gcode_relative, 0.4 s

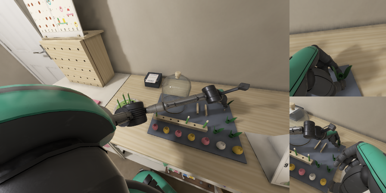R 421 -162 284, -18 38 -91, 91 42 0, 30, tips 15 24 125, 21 69 126, 4 70 125, -12 70 122, -28 72 109. L 659 -9 56, 25 -56 -79, -91 -41 0, 4, tips 15 -34 124, 15 -60 125, 7 -44 67, -10 -41 60, -21 -40 55. Base. Head 42 38. Camera 127 57 500, 49 53 -69, 66 -74 -10

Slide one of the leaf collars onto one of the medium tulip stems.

T1 G91 G1 X0.0 Y0.0 Z0.0 A0.0 B0.0 C0.0 S30.0
T2 G91 G1 X16.6 Y66.1 Z66.1 A0.0 B0.0 C-0.3 S0.0
